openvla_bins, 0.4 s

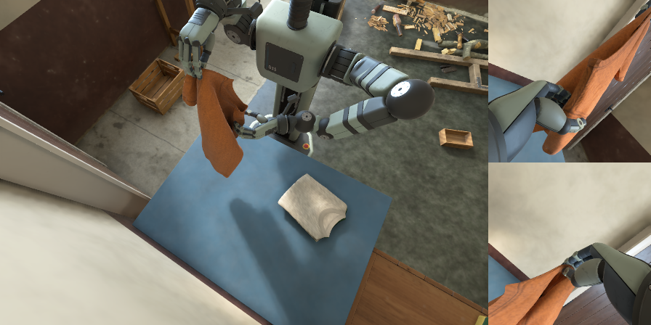R -97 -199 504, -13 74 65, -48 53 -70, 0, tips 13 42 100, 19 48 106, 4 48 106, -11 41 102. L -10 -139 723, -85 -47 24, 53 -80 29, 36, tips 12 -15 104, 18 -63 105, 3 -64 105, -10 -65 102. Base. Camera 1748, -5 -37 -93

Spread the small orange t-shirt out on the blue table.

128 128 128 128 128 128 0 128 128 128 128 128 128 128 128 128 128 128 128 128 128 128 128 128 128 86 128 126 128 128 131 128 128 131 128 128 130 128 128 128 128
